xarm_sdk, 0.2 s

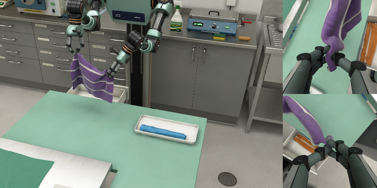R 690 -113 1188, 27 0 -96, 68 -71 19, 0, tips 0 -6 144, 12 2 147, -12 2 145. L 692 84 1090, 39 -51 -77, -92 -30 -27, 0, tips 0 7 146, 12 -3 147, -12 -5 148. Base. Camera 1994 646 1884, -80 -24 -55, -29 96 1
right.set_servo_cartesian([690.4, -112.6, 1188.4, 168.8, -11.0, 46.1])
right.set_gripper_position(0)
right.move_thumb(0.0, -6.4, 144.4)
right.move_index(11.5, 1.9, 146.8)
right.move_middle(-11.5, 1.5, 145.3)
left.set_servo_cartesian([692.4, 83.5, 1089.8, -160.8, -35.6, -83.4])
left.set_gripper_position(0)
left.move_thumb(0.0, 7.2, 146.0)
left.move_index(11.5, -3.2, 147.2)
left.move_middle(-11.5, -4.9, 147.5)
base.move(0.0, 0.0, 0.0)

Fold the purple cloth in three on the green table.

right.set_servo_cartesian([690.0, -114.2, 1182.3, 167.8, -10.5, 51.3])
right.move_thumb(0.0, 16.9, 130.3)
right.move_index(11.5, -17.8, 135.2)
right.move_middle(-11.5, -15.3, 136.1)
left.set_servo_cartesian([691.8, 89.1, 1092.4, -160.9, -32.5, -84.8])
left.move_thumb(0.0, -20.7, 128.8)
left.move_index(11.5, 18.5, 135.0)
left.move_middle(-11.5, 17.7, 135.1)
base.move(0.1, 0.1, 0.0)
